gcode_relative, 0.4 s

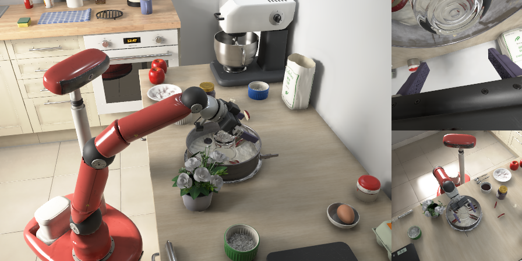R 520 358 1029, 46 64 -61, -76 64 9, 110. Camera 952 -533 1706, -47 67 -58, 82 57 -1

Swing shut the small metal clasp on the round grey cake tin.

G91 G1 X45.2 Y34.4 Z-27.5 A5.0 B5.7 C-4.0 S110.0
